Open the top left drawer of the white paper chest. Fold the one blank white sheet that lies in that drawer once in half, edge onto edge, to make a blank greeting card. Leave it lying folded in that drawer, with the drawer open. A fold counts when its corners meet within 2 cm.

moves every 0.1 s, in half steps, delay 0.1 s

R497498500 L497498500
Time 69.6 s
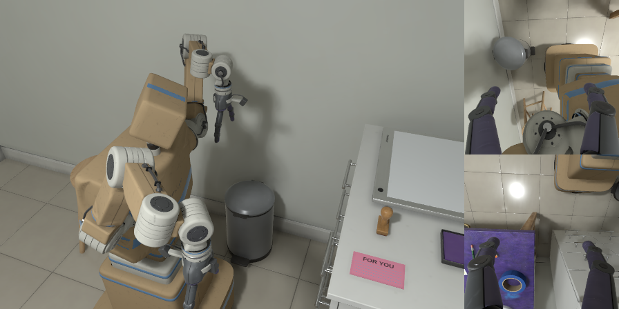C537 R477695380500600500537500593126t500426646i500574647e438634420 L487695552500600500464500407126t500575646i500426647e459638603

R497496500 L497496500
R497490500e497492497 L497490500e494490498
R497480500e496482499 L497482500e487480497
R496472502e494476498 L497474500e487472497
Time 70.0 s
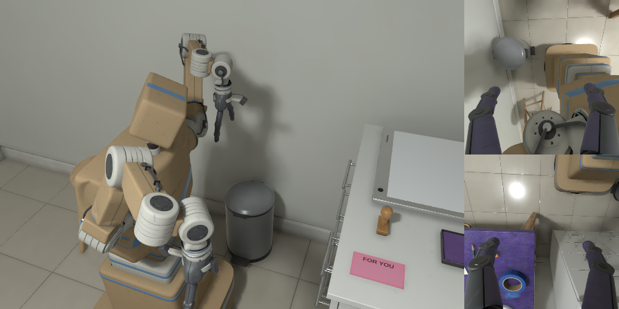C537 R477694380500600500537500593126t500426646i500574647e438633420 L487694552500600500464500407126t500575646i500426647e458637603

R497468500e494470498 L499466502e488464495
R497462500e493462496 L499460502e488458495
R497454500e490458494 L497454500e488452495
R499446502498500499500e485456490 L497448500e488450492
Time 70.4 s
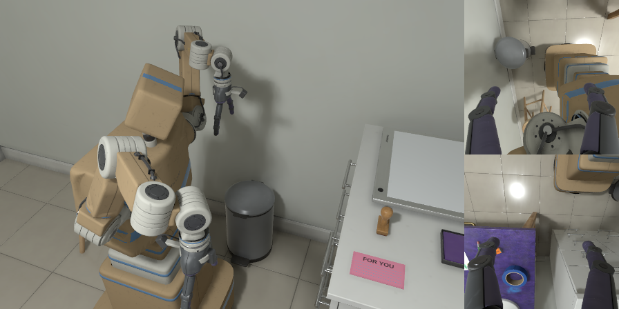C537 R476686380500600500537500593126t500426646i500574647e435626419 L487687552500600500464500407126t500575646i500426647e455629602

R499444502e483458486 L497446500e495450490
R499450502e488458490 L499450502e500452494
R498456499e492460494 L499454502500500497500e504456498
R497456500e492460494 L499456502e504456498
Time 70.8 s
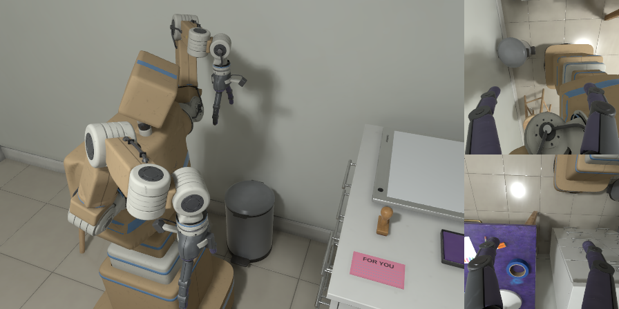C537 R477676380500600499537500593126t500426646i500574647e432617418 L487676552500600500464500407126t500575646i500426647e453619601

R497458500e495460496 L497458500500500500500e501456498
R499458502e495460496 L497458500e503454497
R499458502e497460497 L499458502e503456497
R497456500e497460495 L500456500e504456498
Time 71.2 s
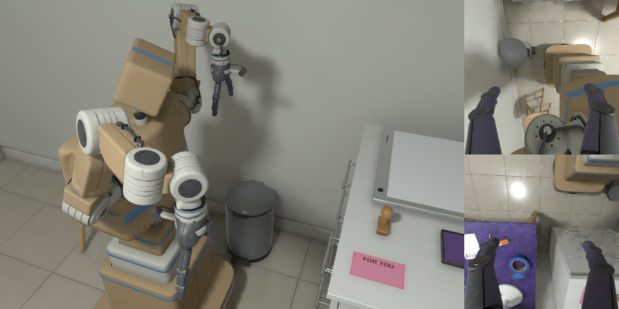C537 R477667380500600500537500593126t500426646i500574647e430608417 L487667552500600500464500407126t500575646i500426647e453610601

R497458500e497460495 L498458499e504456498
R499460502e497460497 L497458500e501456498
R499456502e494460495 L497456500e504456498
R497454500e495460493 L499456502e505456497
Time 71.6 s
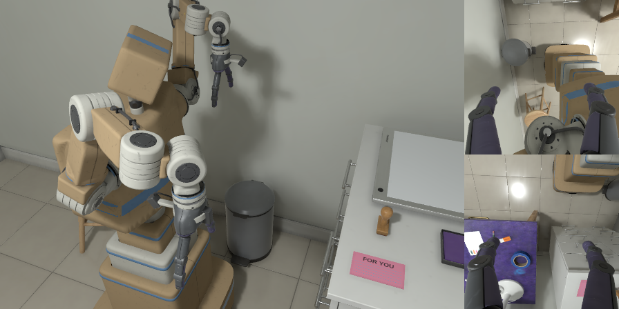C537 R477658380500600500537500593126t500426646i500574647e429599417 L487658552500600500464500407126t500575646i500426647e453601601

R497458500e497460495 L497458500e504456498
R499460502e497460497 L497458500e501456498
R499458502e497460497 L499458502e501456498
R497460500e500462497 L499460502e501458498
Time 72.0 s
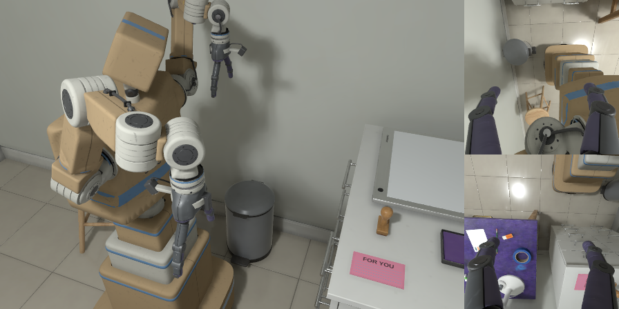C537 R477649380500600500537500593126t500426646i500574647e428590416 L487650552500600500464500407126t500575646i500426647e453591600

R497456500e502466488 L497456500e505458497
R497456500e503466487 L497456500e505458497
R497460500e502464491 L498458499e503458497
R499462502e502464494 L499462502e501458498
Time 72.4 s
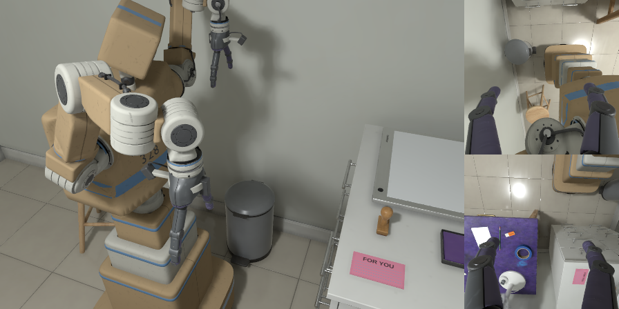C537 R477641380500600499537500593126t500426646i500574647e428582415 L487641552500600500464500407126t500575646i500426647e454582600

R499458502e502464491 L499458502e501456498
R497458500e502464491 L499456502e504456498
R497458500e501464493 L497458500e504458498
R497458500e501464493 L497458500e503458497
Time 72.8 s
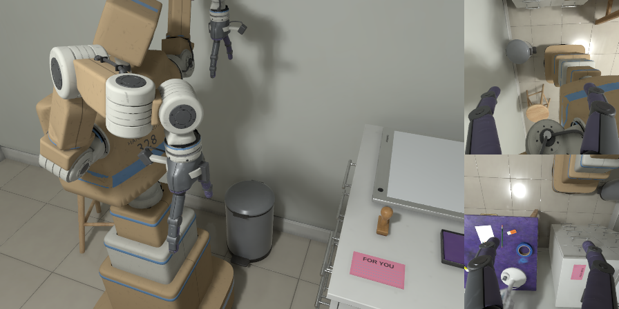C537 R477632380500600499537501593126t500426646i500574647e428574415 L487632552500600500464500407126t500575646i500426647e454574600

R497458500e502466491 L497458500e504458498
R499458502e502462494 L497458500e503456497
R499458502e502462494 L497458500e503456497
R497458503502500501500e502462494 L499458502e503458497
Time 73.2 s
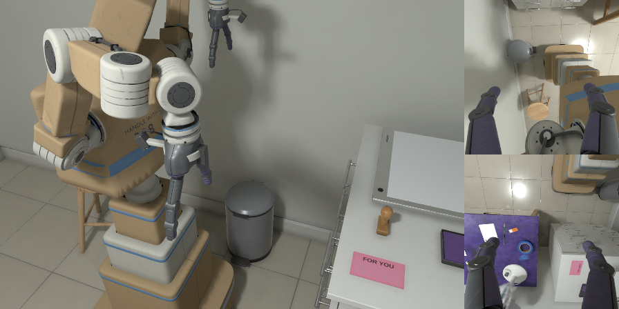C537 R477624380500600499537500593126t500426646i500574647e428566414 L487624552500600500464500407126t500575646i500426647e454565600

R497458500e501460496 L499456502e503456497
R497460500e501458498 L499460502e506456500
R497464500e506460502 L497466500500500500500e512460505
R499472502e506470502 L497472500e509468502
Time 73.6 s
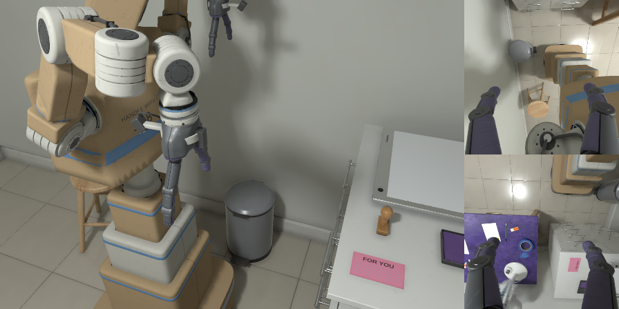C537 R477615380500600500537500593126t500426646i500574647e429557413 L487615552500600500464500407126t500575646i500426647e454555601

R499480502e504484498 L499480502e504480498
Re501494496 L499488502e501490496
hold
hold
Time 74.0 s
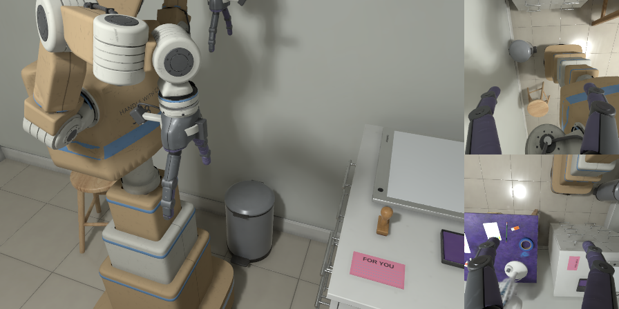C537 R477612380500600500537500593126t500426646i500574647e429553414 L487612552500600500464500407126t500575646i500426647e455551601

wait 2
L500498500497498500500
L510500498493494499500
L522502495487486500500
L538504493479478500500
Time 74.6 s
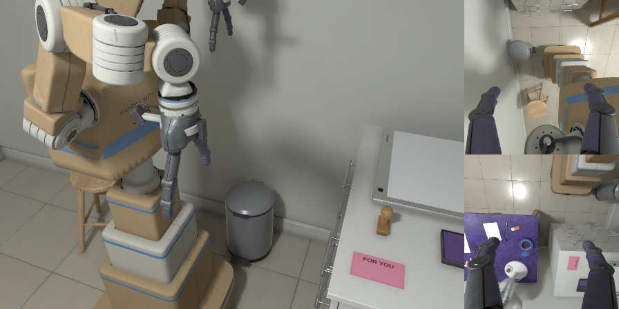C537 R477612380500600500537500593126t500426646i500574647e429553414 L488612552500600498465498406126t500575646i500426647e456551602

L552508489469468500500
L566510488462458502500e538548551
L577514487456450505500e540558555
L588520486451440511500e547574559
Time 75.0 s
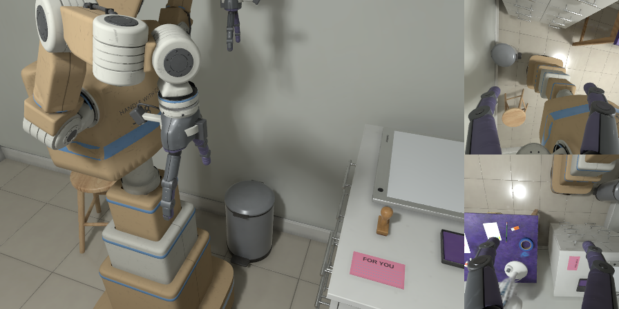C537 R477612380500600500537500593126t500426646i500574647e429553414 L500614548502597477488477403126t500575646i500426647e464559611

L598528486445430519500e552594562
L608538490439422529500e548610561
L611548492438416536500e543622555
L612560498436412545500e535632545
